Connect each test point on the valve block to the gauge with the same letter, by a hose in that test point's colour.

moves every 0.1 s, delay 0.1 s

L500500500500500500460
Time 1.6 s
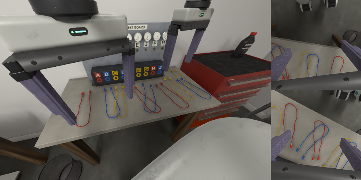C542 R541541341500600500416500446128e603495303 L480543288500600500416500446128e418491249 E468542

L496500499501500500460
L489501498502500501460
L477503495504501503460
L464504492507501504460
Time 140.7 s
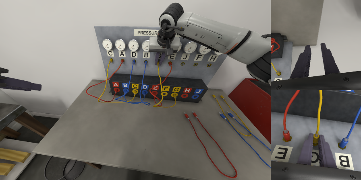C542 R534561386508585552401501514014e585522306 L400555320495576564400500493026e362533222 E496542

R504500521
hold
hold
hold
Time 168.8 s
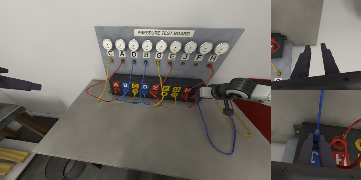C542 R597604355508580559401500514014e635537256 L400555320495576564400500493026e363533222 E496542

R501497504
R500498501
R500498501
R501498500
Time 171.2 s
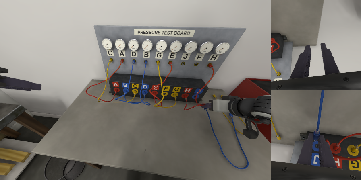C542 R598601333509577563401500514014e638536233 L400555320495577564400500493026e362533222 E496542

R503526507
R501525508
R500522507
R500515504
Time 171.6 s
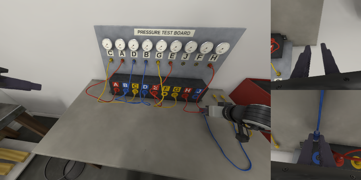C542 R599612335509577563401500514014e638537236 L400555320495577564400500493026e362533221 E496542

R500507501
R500503500
hold
hold
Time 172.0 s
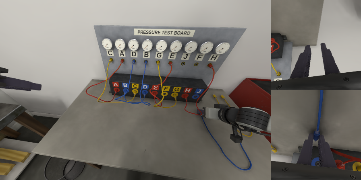C542 R599616336509577563401500514014e638538239 L400555320495577564400500493026e362533221 E496542

hold
R500500500500500500512
hold
hold
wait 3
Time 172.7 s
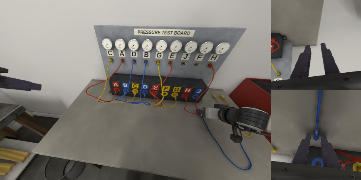C542 R599616336509577563401500514026e638538239 L400555320495577564400500493026e362533221 E496542

R500496499
R499490497
R499481494
R498470492
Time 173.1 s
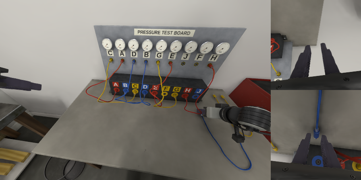C542 R599613335509577563401500514026e638537238 L400555320495577564400500493026e362533221 E496542

R499469492
R500477494
R500487498
R499495500 L500500500
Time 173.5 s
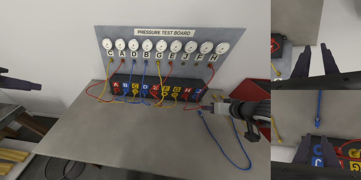C542 R599602332509577563401500514026e638537231 L400555320495577564400500493026e362533221 E496542

hold
R500500500
hold
R500503500500499500500
R500507499500498500500
